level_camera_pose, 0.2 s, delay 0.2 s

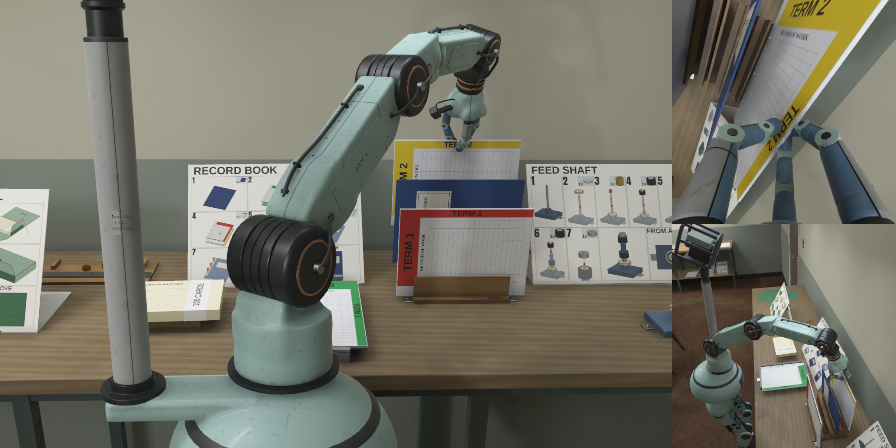R 290 345 1521, -2 91 41, -3 -41 91, 0, tips 0 -12 145, 5 4 146, -5 4 146. Base. Camera 683, 0 34 94, 100 -1 0
R573586630498591541497459591000t500500500i500500500m500500500 B500500500

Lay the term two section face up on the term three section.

R569563627508591541506458591032t500526483i470481471m530481470
